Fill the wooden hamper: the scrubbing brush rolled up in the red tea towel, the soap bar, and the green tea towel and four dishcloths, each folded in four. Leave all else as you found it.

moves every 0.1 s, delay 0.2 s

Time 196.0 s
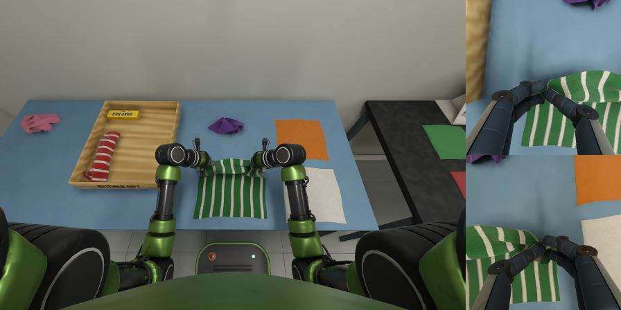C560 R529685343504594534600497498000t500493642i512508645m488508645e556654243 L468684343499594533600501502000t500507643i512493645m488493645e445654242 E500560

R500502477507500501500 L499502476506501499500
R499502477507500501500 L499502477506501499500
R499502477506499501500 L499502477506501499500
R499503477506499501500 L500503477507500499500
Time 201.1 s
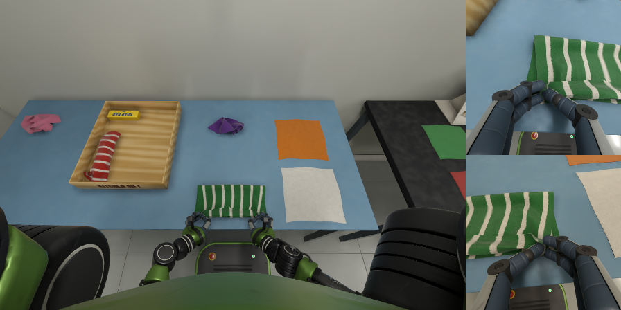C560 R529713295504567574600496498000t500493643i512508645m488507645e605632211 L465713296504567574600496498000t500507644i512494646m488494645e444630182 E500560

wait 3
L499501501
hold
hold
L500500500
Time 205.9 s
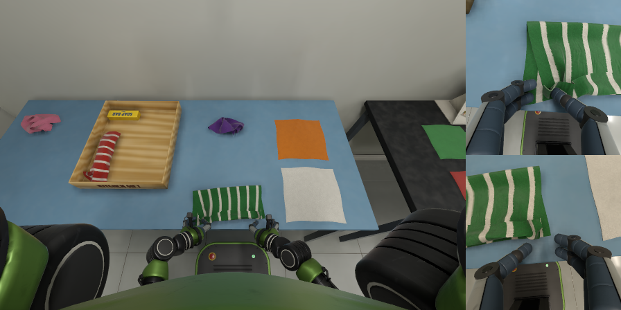C560 R532712289503583556600497499034t500474646i512525646m488525647e590629192 L464713290503583556600497499023t500520645i512482646m488478646e447629182 E500560

R500496495493500500500 L500496495493500500500t500505500i500495500m500498501
R500496497493500500500 L500495496493500500500t500506500i500493500m500497500
R500495498493500500500 L499495498493500500500i500494500m500498500
R499494500493500501500 L499494500492500500500
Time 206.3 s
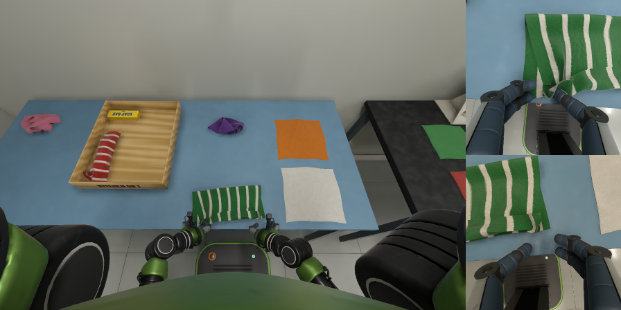C560 R532711286503588548600497499034t500474646i512525646m488525647e587629190 L464712288503588548600497499027t500523645i512479646m488477646e446630182 E500560

R500493501492500501500 L499493502492500501500
R501492503492500501500 L499491503492500501500
R501490505492500500500 L498490504492500500500
R502488505492500500500 L498488505492500500500
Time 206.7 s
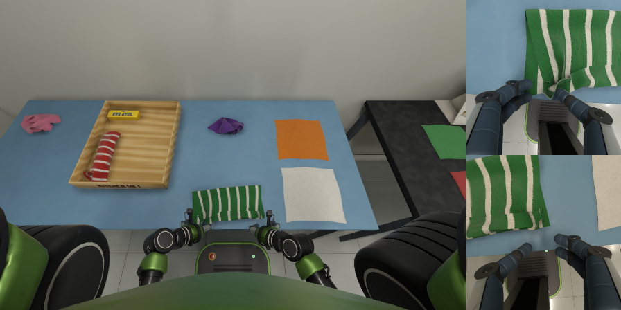C560 R532709286502592540600498500034t500474646i512525646m488525647e580630188 L464709288502592540600498500034t500526645i512475646m488476646e446631184 E500560

R503486506492500500500 L497487506492500501500
R505485507492500500500 L497485507492500501500
R505483508492500500500 L496484508492500501500
R504482510492500500500 L496482509492500500500
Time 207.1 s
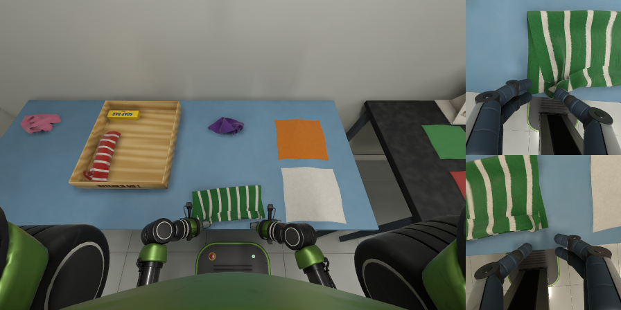C560 R533705287502595531600498500034t500474646i512525646m488525647e571633188 L463705289502595531600498500034t500526645i512475646m488476646e446634187 E500560

R504483510493500501500 L497483509493500500500
R503488508495500500500 L498488507495500500500
R502494504497500500500
R500499501
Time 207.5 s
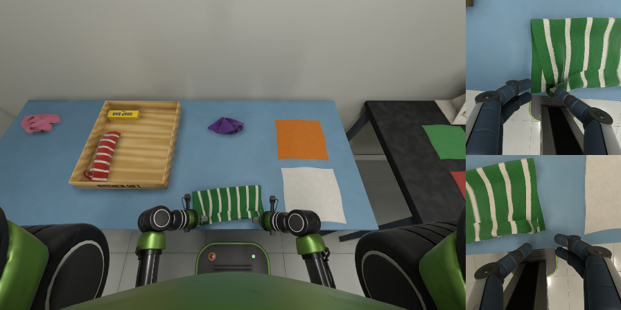C560 R534699290501597522600499500034t500474646i512525646m488525647e563637192 L462699292502598522600498500034t500526645i512475646m488476646e448638193 E500560

L500499500
hold
R500500500
hold
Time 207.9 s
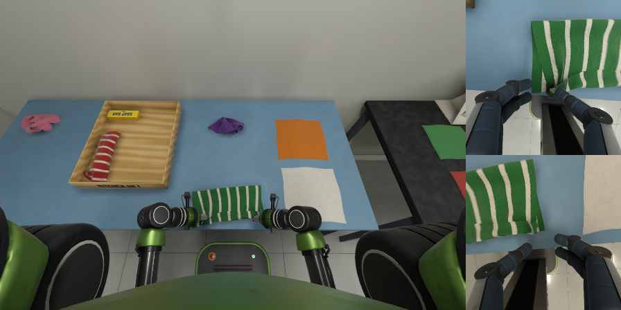C560 R534698291501598521600499500034t500474646i512525646m488525647e562638194 L462698292501598520600499500034t500526645i512475646m488476646e448639195 E500560

R496500509499500500500 L502501508499500500500
R490501524497499500500 L505501521497499500500
R484502538496499500500 L508502533495499501500
R482503544495499500500 L509503538495499501500
R482504542494499500500 L509505537495499501500
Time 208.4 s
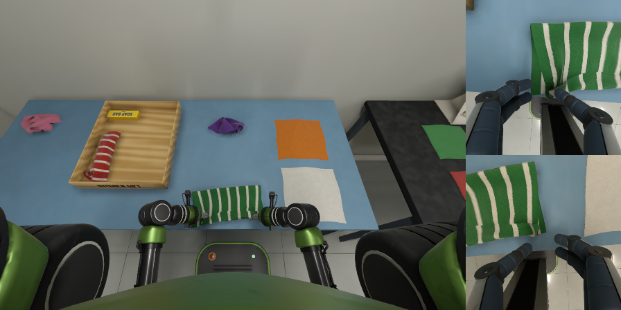C560 R533698294501598519600499500034t500474646i512525646m488525647e562641199 L462698295501598519600499500034t500526645i512475646m488476646e446642199 E500560

R484505538494499500500 L508505533495498500500
R486505534494498500500 L507506530494498500500
R488506530495498500500 L506506526494499500500
R489507527495499500500 L506507523495499501500
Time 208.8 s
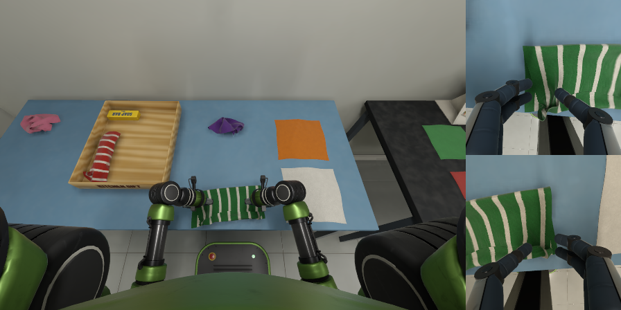C560 R527700308501599512600499502034t500474646i512525646m488525647e561650217 L466700307500599512600500502034t500526645i512475646m488476646e444649214 E500560

R491508523495499500500 L505508519495499501500
R493509518495499500500 L504509515495498501500
R495509513495498500500 L502509512495498500500
R497510509496499500500 L501510508496499500500
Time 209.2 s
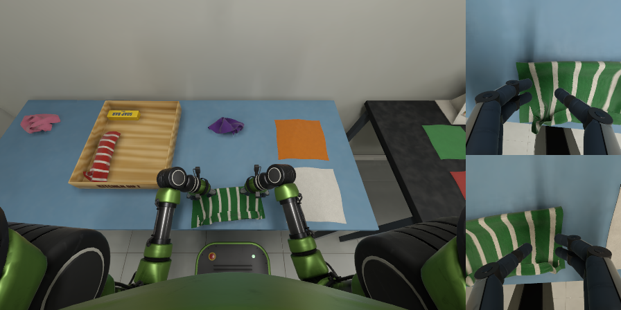C560 R522702319501600505600499503034t500474646i512525646m488525647e558653232 L468703316499600505600501504034t500526645i512475646m488476646e444652227 E500560

R499513506 L501513504
R500516503 L501516502
R500519502 L500519501
R500518501 L500518501
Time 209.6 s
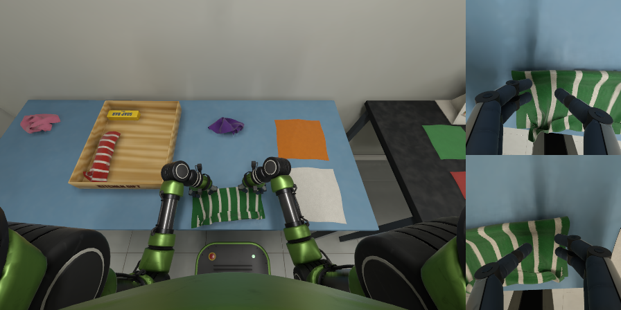C560 R521707323501600500600499505034t500474646i512525646m488525647e557654239 L468707320499600499600501505034t500526645i512475646m488476646e444653233 E500560

R500515500 L500515500
R500510500 L500510500
hold
R501501498 L500502498
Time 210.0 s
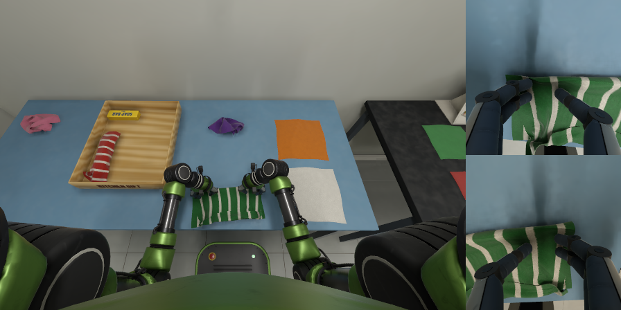C560 R521713324501600500600499505034t500474646i512525646m488525647e557654240 L468713320499600499600501505034t500526645i512475646m488476646e444653234 E500560

R501501496t500499500 L500502496
R500501492500501499500 L500502492i500499501m500499501
R500501486 L500502488499501500500
R500501481500501500500 L500502483t500501501
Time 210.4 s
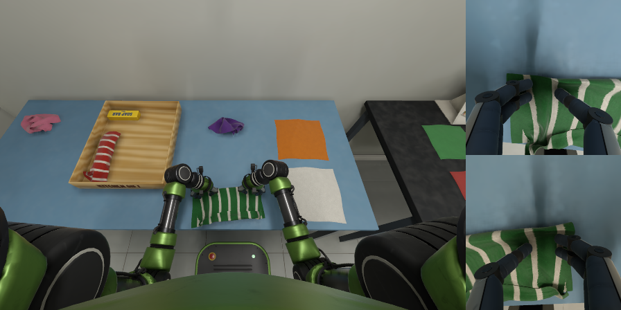C560 R521714324501600500600499505034t500474645i512525646m488525647e557654240 L468714321499600500600501505033t500526645i512476646m488476646e444653234 E500560

R501501477500501500500 L499502480500502500500
R501501474t500499501 L499502478
R500501473499501500500 L500502477i500498501m500499500
R500501472499502500500 L500503476499501500500
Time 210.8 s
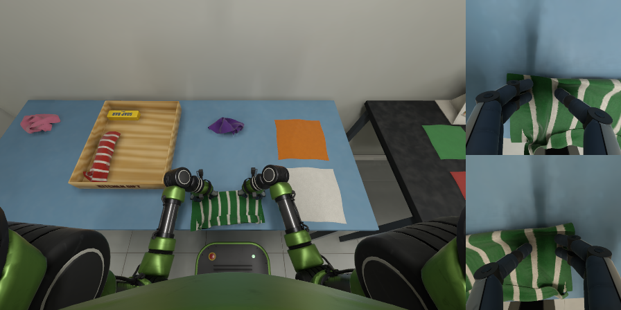C560 R521714318501600500600499504034t500474645i512525646m488525647e558653235 L468714316499600500600501504033t500526645i512476646m488475647e444653230 E500560

R500502473 L500503476i500498501
R500502475 L499503478499502500500t500502500
R500502477500501499500 L499503480m500499500
R501502481 L499502484i500497501
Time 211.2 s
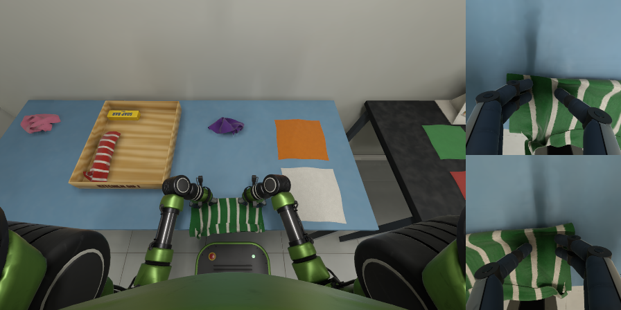C560 R521714309501600500600499502034t500474646i512525646m488525647e561652227 L469714309499600500600501502033t500526646i512476646m488475647e443651223 E500560

R501502486500501500500 L500502488499501500500
R500502491 L500502492m500498501
hold
Rt500498500
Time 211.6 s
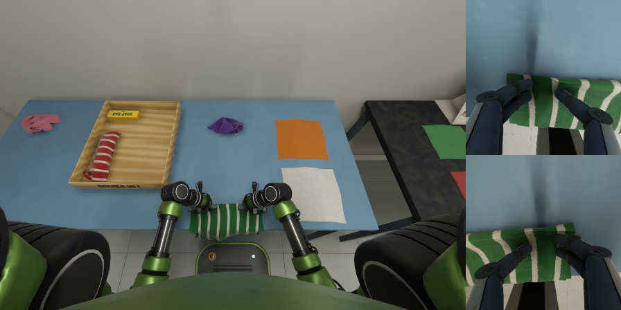C560 R521714303501600500600499501034t500474646i512525646m488525647e563650221 L468714303499600500600501501034t500526645i512476646m488475646e442650218 E500560

Lt500501501m500499500
Li500497501
hold
hold
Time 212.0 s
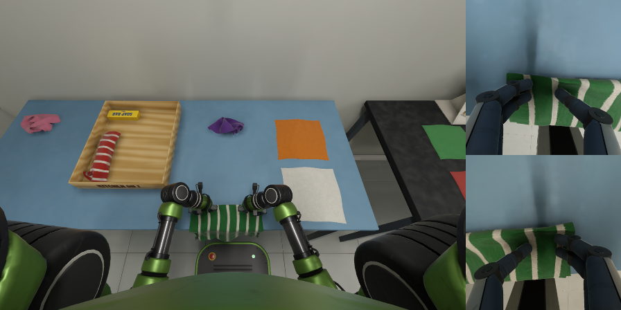C560 R521714302501600500600499500034t500474645i512525646m488525646e563650220 L468714303499600500600501500034t500526645i512476646m488475647e442650217 E500560

Li500497501
Rt500499501i500500501 Lt500502500
hold
Li500496501
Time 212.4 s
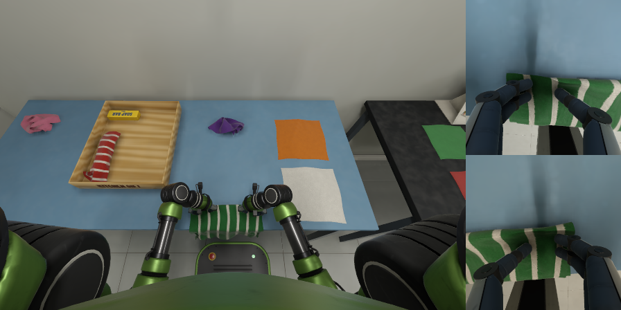C560 R521714302501600500600499500034t500474645i512525646m488525646e563650220 L468714303499600500600501500034t500526646i512475646m488474647e442650217 E500560

hold
hold
hold
Ri500501500 Lm500500501
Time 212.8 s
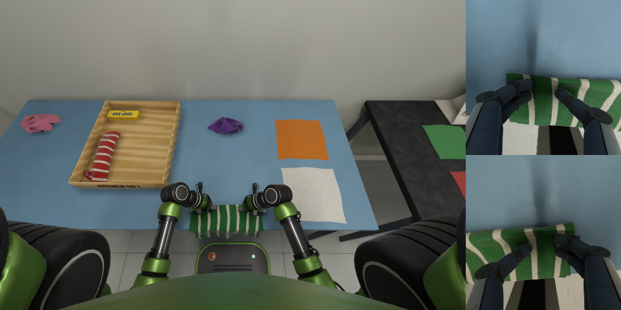C560 R521714302501600500600499500034t500474646i512525647m488525647e563650220 L468714303499600500600501500034t500526645i512475646m488475647e442650217 E500560

Lm500500501
Lm500501500
Li500497502m500500499
hold
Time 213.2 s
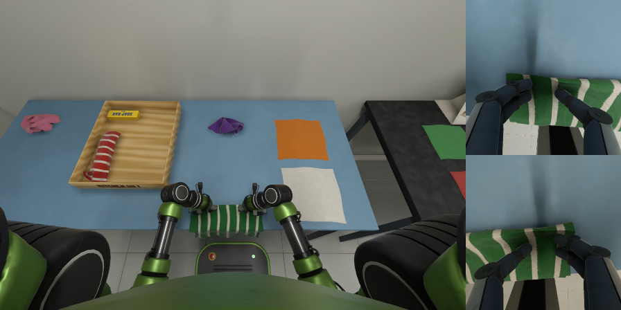C560 R521714302501600500600499500034t500474646i512525647m488525647e563650220 L468714303499600500600501500034t500526645i512475646m488475647e442650217 E500560

hold
Li500496501
hold
Rt500498500
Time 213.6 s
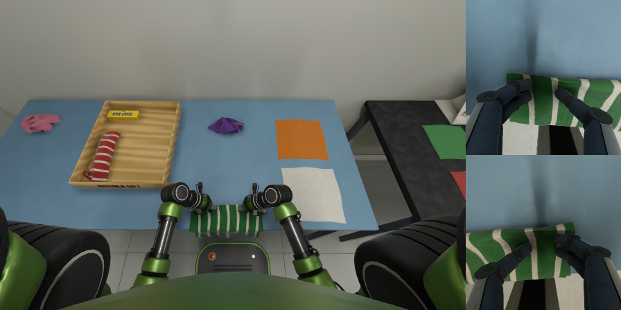C560 R521714302501600500600499500034t500474646i512525647m488525647e564650220 L468714303499600500600501500034t500526645i512475647m488475646e442650217 E500560

hold
hold
Ri500501500
hold
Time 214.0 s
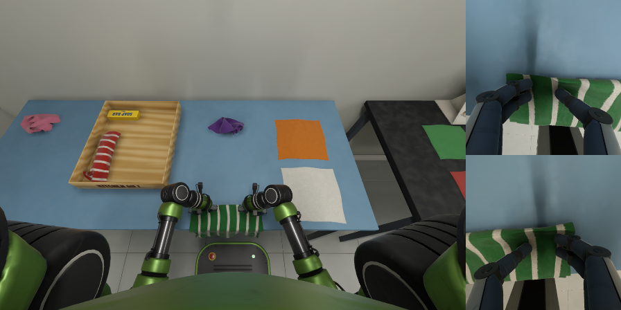C560 R521714302501600500600499500034t500474645i512525647m488525647e563650220 L468714303499600500600501500034t500526645i512475647m488475646e442650217 E500560

R501501501 L500503501
R501501512 L500503512
R501501526t500499501 L500503525t500501501
R500502535i500501500 L499503535
R500502538 L499503537
R500502537m500500501 L499503537
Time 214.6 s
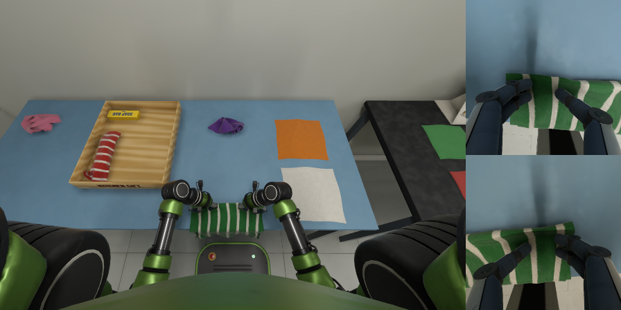C560 R521714306501600500600499500035t500473645i512525646m488525646e562651224 L469714307499600500600501500034t500526645i512474647m488475646e442651222 E500560

R501502535 L499503535
R501502533 L499503533
R501502532500501499500 L500503531i500498500
R501502531m500501500 L500503530
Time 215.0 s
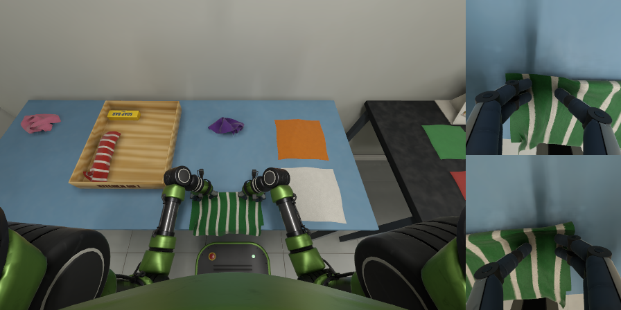C560 R521714318501600500600499501034t500473646i512525646m488525647e558653235 L468714319499600500600501500034t500526646i512474647m488475646e444653234 E500560

R501502529 L500503529
R501502527 L499503528t500502500
R501502526 L499503526i500499501
R500502525t500500499m500501500 L499503524
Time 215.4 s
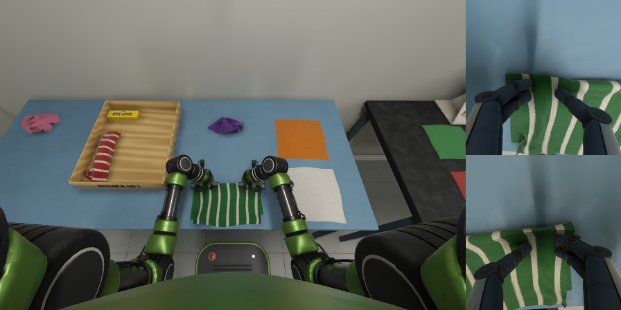C560 R521714330501600500600499500034t500473646i512525646m488525647e556654246 L468714330499600499600501500034t500526646i512474646m488475646e445654245 E500560

R500502523t500500499 L499503523
R500502521t500500501 L499503521
R501501520t500500501 L500503520
R501501519i500500501 L500503518
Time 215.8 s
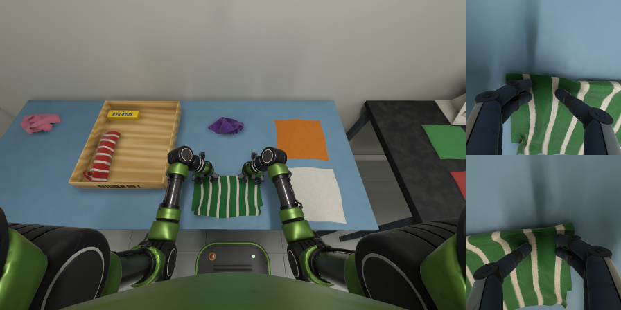C560 R521714339501600499600499500034t500474645i512525646m488525647e554654254 L468714339499600499600501500034t500527645i512475646m488475646e446654253 E500560

R501502517 L500503517
R501502516 L499503515
R501502514t500499500 L499503514t500501501
R500502513 L499503512
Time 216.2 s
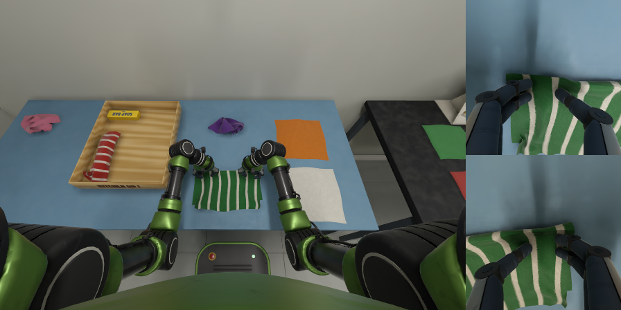C560 R521714346501600500600499500034t500474646i512525647m488525647e553653261 L468714346499600500600501500034t500527645i512475647m488475646e446653260 E500560

R500502511i500501500 L499503511
R500502509 L500503509
R501502508 L500503508t500501500
R501502506i500501500 L500503507
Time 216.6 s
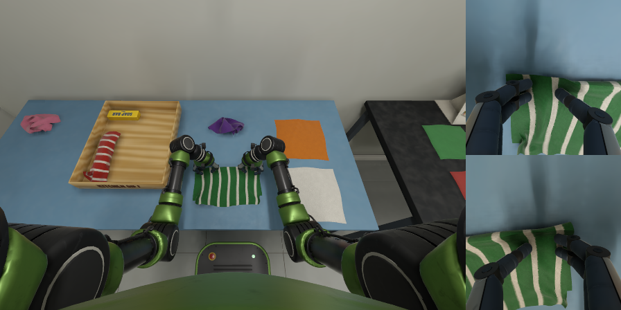C560 R521714351501600500600499500034t500474645i512524647m488525647e552652266 L468714351499600500600501500034t500526646i512475647m488475646e446652265 E500560

R500502505 L499503505
R500502503 L499503503t500500501
R500502502 L499503502
hold
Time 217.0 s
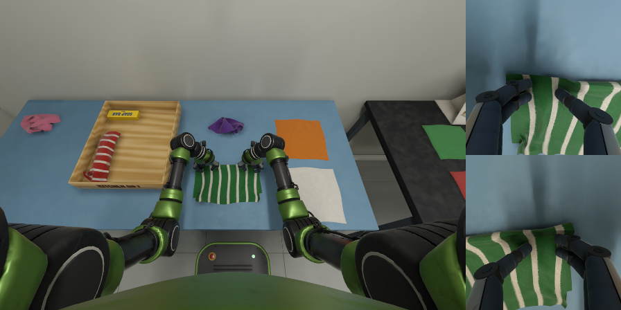C560 R521714353501600500600499500034t500474645i512525647m488525647e552651268 L468714354499600500600501500034t500526645i512475647m488475646e446651268 E500560

R500501500i500501500 Li500499501
R501499499t500499501 L500500499t500501500
R501495499 L499497499
R501490499 L499491499
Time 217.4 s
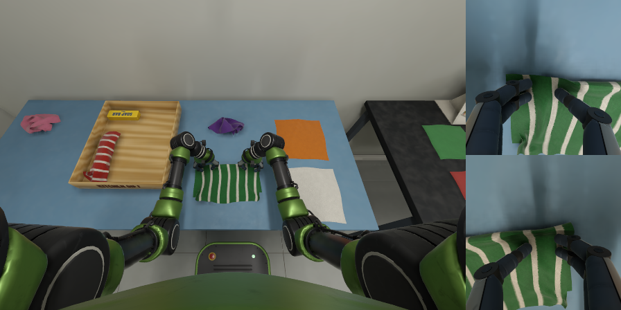C560 R521714354501600500600499500034t500474645i512525646m488525647e552651269 L468714354499600500600501500034t500526646i512475647m488475646e446651269 E500560

R501485499 L499485499i500499500
R501482498t500501499 L499482499i500500499
R501482498 L499482498
R502483498501500500500 L498484498502500500500
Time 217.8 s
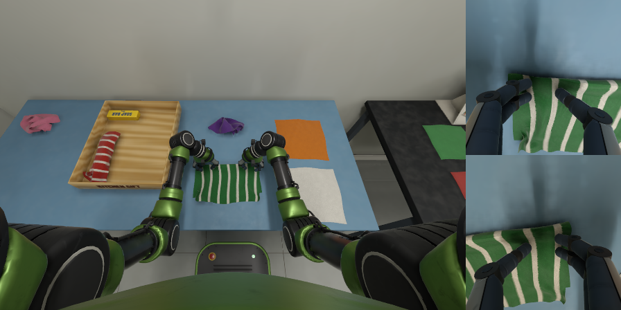C560 R522711353502600500600498500036t500473646i512525646m488525647e552651268 L468711353499600499600501500035t500527646i512474648m488475646e446651267 E500560

R504485497502500500500t500499500 L497485497503500500500m500499501
R506486494503500500500 L495486495503500500500
R508487491504500500500i500501500m500501500 L493486492503500499500t500501499i500499500m500499500
R510487488504500500500t500499500 L491487489503500499500t500501500
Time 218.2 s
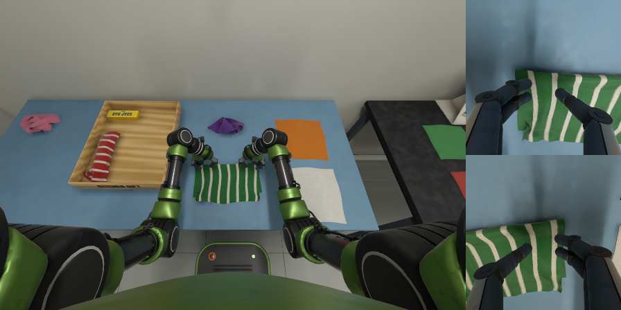C560 R522705353502600501600498500035t500474645i512525646m488525647e552651267 L467705353499600501600501500035t500527646i512474647m488475646e446652266 E500560

R512487486504500500500t500499500i500502500m500502500 L490487487504500499500t500501500i500499500m500499500
R513487484504500500500t500499500i500501500 L488487486504500500500i500499500
R515487483504500500500t500499500i500501500 L487487485504500500500t500501500i500499500m500498500
R517488481503500500500t500499500 L485488482503500500500i500499500
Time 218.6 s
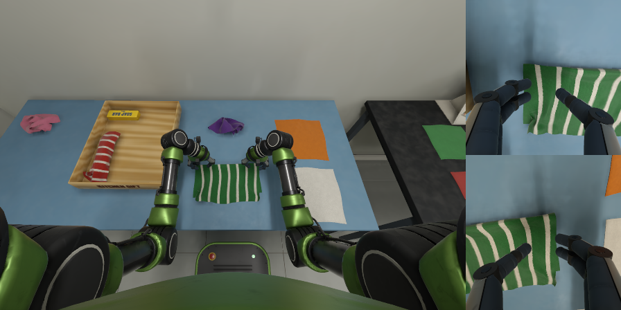C560 R526700349501600506600499500037t500472645i512526646m488526647e554653261 L464700350500600506600500500037t500528646i512474647m488474646e445653261 E500560

R518488479503500500500t500499500i500501500m500501500 L484488481503500499500t500501500i500499500
R519488477503500500500t500499500 L483488480503500499500t500501500i500499500
R519489478503500500500 L483489480503500499500
R513493484502500500500 L488492485503500500500
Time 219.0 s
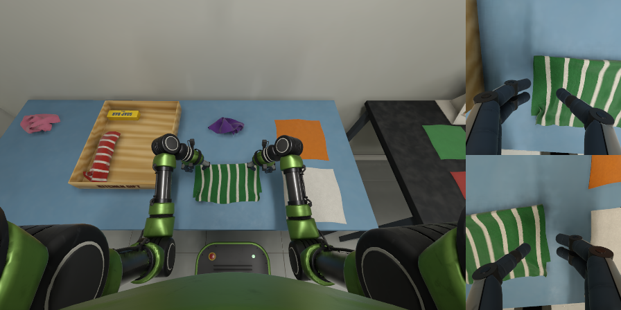C560 R532696343501599511600499500039t500471645i512527647m488528647e555654252 L459696345501599510600499500039t500529646i512473647m488472647e445654253 E500560

hold
hold
hold
hold
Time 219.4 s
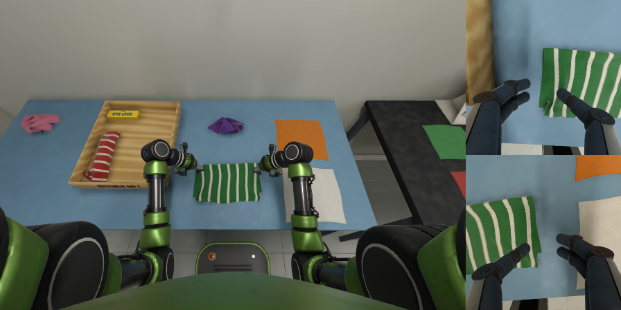C560 R537693338501599514600499500040t500471645i512528647m488528647e556654246 L454693340501599514600499500040t500529646i512472647m488472647e445654248 E500560

R500499499
hold
R501499498 L500499498
R501499497 L500499498
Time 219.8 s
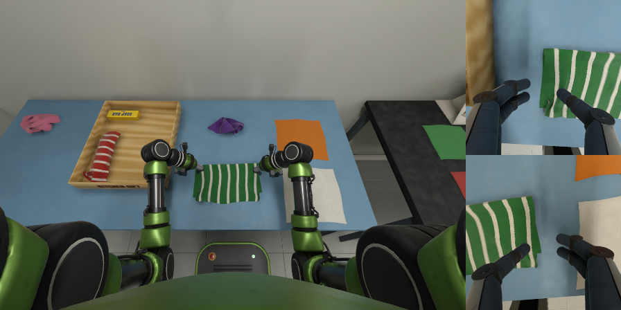C560 R537693337501599513600499500040t500471645i512528647m488528647e556654245 L454693339501599514600499500040t500529646i512472647m488472647e445654247 E500560

L500499498
hold
hold
hold
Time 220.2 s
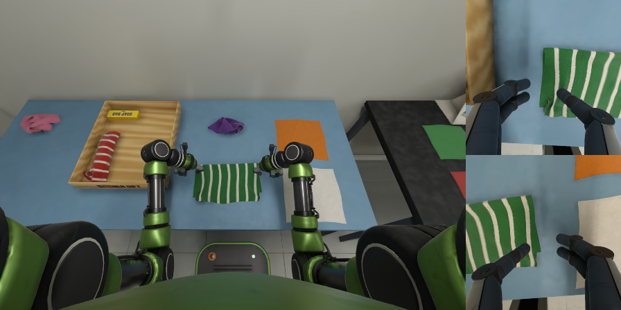C560 R537693337501599513600499500040t500471645i512528647m488528647e556654245 L454693339501599514600499500040t500529646i512472647m488472647e445654247 E500560

R497503493499500500500 L503503491498500500500
R493507486498500500500i500501500 L505507484497501501500i500499500m500499500
R491510481497500500500 L507510478497501502500
R490511480497500500500 L507511477497500502500
R490511480496500500500 L507511477496500502500
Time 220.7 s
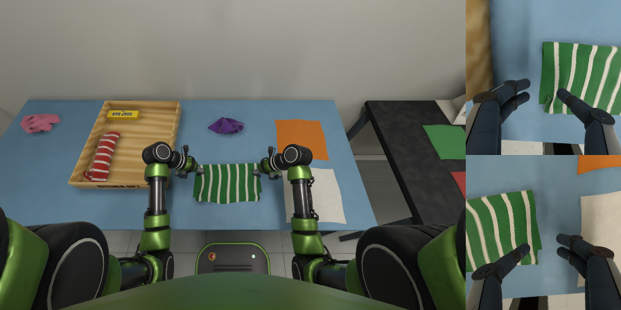C560 R536694334501599512600499500040t500471645i512528647m488528647e556654243 L456694336500599511600500500040t500529646i512472647m488472647e445654245 E500560

R490511481496501500500t500499500m500501500 L507511478496500501500t500501500
R490511481496501500500 L506511478496501501500
R491511481496501500500 L506511478496501501500
R491511481497500500500 L507511478497500502500
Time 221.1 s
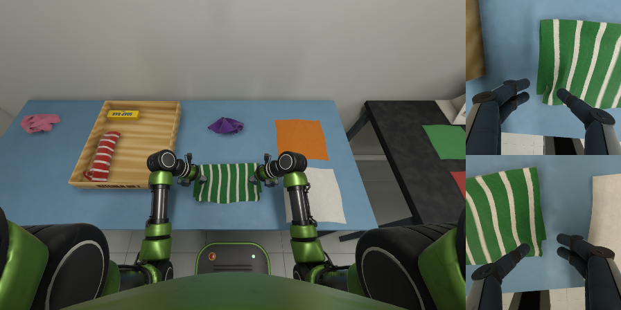C560 R532699327501600507600499499041t500470645i512529647m488528647e556654239 L458699328498600507600502500041t500530646i512471647m488471647e445654239 E500560

R491511480497500500500t500499500i500501500m500501500 L507511478497500502500i500499500m500499500
R490511480497500500500 L507511478497500502500
R491510482496501500500 L507510478496501501500
R494507488 L505506485
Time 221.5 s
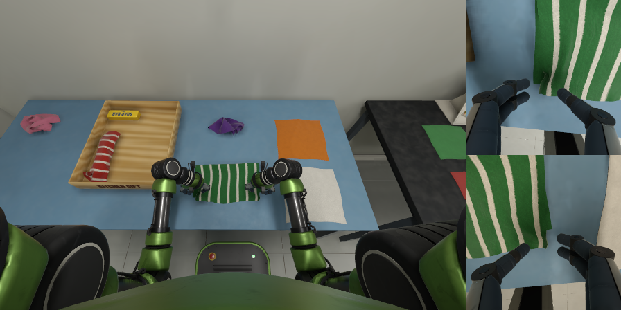C560 R529703320502600503600498499042t500470645i512529647m488529647e557653234 L460703320496600503600504499042t500530646i512471647m488471647e445653233 E500560

L502503493
R499500498
hold
hold
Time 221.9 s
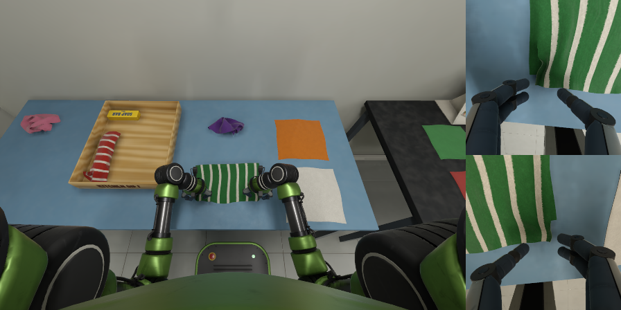C560 R527705317502600500600498498043t500469645i512529647m488529647e558653232 L462705315495600500600505498042t500530646i512471647m488470647e445653230 E500560

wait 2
R500506500t500501500i500499500m500499500 L501505498500501501500i500501500m500501500
R499513500 L501511498500502502500t500499500
R499516501500501499500t500504499i500497499m500496499 L501514498501502502500t500495499i500503499m500503499
R499515500t500501500i500499500m500499500 L501513499501502502500t500499500i500501500m500501500
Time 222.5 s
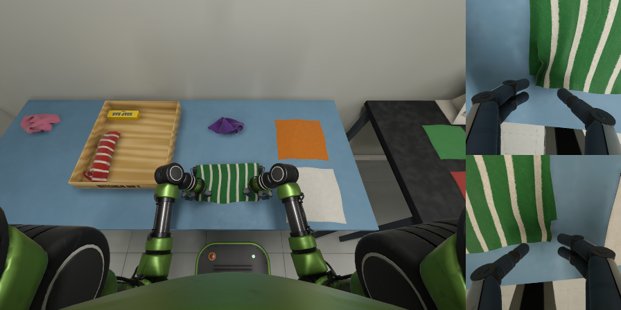C560 R526706317502600500600498498043t500469645i512529647m488529647e558653232 L462706315495600500600505498042t500530646i512471647m488470647e445653230 E500560

R500512500501501500500 L501511499
R500510499 L501509499500501501500
R500508499 L500508499
R500507499 L500507499
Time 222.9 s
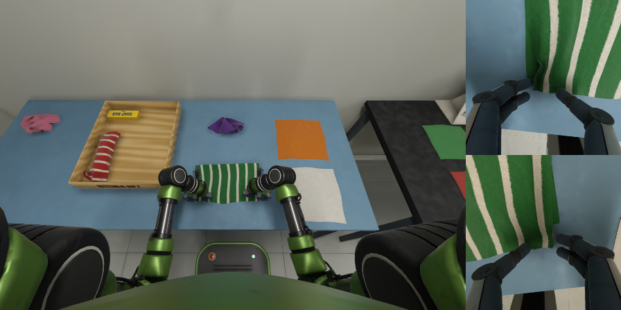C560 R526711317502600500600498497040t500471645i512528646m488528647e558653232 L462711315493600500600507495039t500528645i512472646m488472646e444653230 E500560

R500506499 L500505499
R500504500t500501500m500499500 L500504499t500499500
R499503499t500504499i500497499m500496499 L501503499t500496499i500503499m500503499
R499502500500500499500t500503500i500497500m500497500 Lt500498500i500503500m500503500
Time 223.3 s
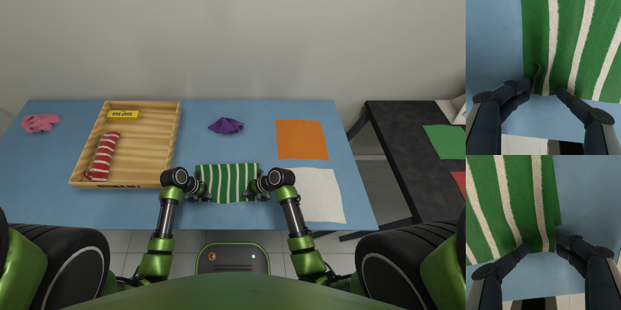C560 R526714317502600500600498497040t500471645i512528646m488528647e558653232 L462713315492600500600508495039t500528646i512472647m488472646e444653230 E500560

R499502500t500507499i500495499m500494499 L501502499500500501500t500493498i500505499m500505499
R499502500t500515496i500488498m500488497 L501502499t500499501i500502501m500502501
R498502499t500524491i500481494m500481494 L502502499t500495499i500505499m500504499
R498501499t500520492i500483495m500483495 L502501499500500501500t500486496i500512497m500512497
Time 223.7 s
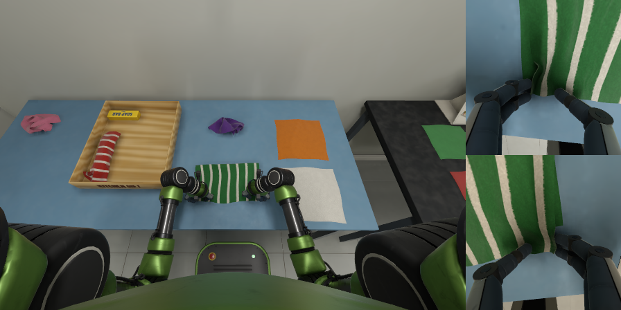C560 R526714318502600500600498497033t500475645i512525646m488524646e558653233 L463714315492600500600508495033t500525644i512475646m488475646e444653230 E500560

R498500499t500511497i500490498m500490498 L502501499500500502500t500477490i500519493m500519493
R498499500500500499500t500500502i500498501m500498501 L502500499t500480491i500517494m500517494
R498499500t500496503i500501501m500502501 L502499499t500490497i500510498m500510498
R498500499500500499500t500490505i500506503m500507503 L502500499501500501500t500499502i500504500m500502501
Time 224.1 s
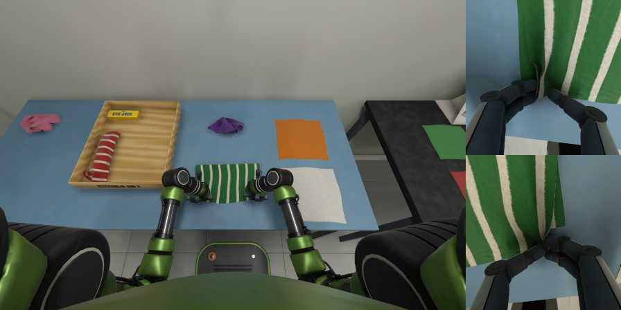C560 R525715317503600500600497497000t500495638i512509642m488508642e558653232 L463714315491600500599509495007t500510640i512486643m488486643e444653230 E500560

R498500499500500499500t500487505i500509503m500511503 L502500499t500503503i500501501m500497502
R498500499t500491504i500507503m500508503 L502500499500500501500t500509505i500496502m500493504
R498501499500500499500t500492503m500506502 L502500499t500513506i500492503m500490504
R498501499t500493503 L502500499t500512505m500491504
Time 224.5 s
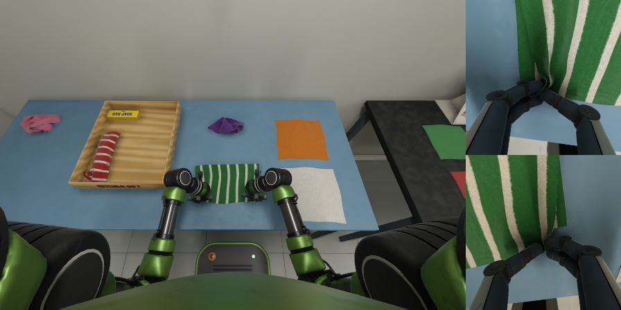C560 R524715317504600500600496497008t500488643i512514645m488513645e558653233 L464714315490599501599510495000t500504639i512491643m488493642e444653230 E500560

R498502499500500499500t500492503m500500501 Li500495502m500495502
Rt500492503m500499500 Lt500508503
Rt500492503m500499500
Rt500492503 Lt500508503
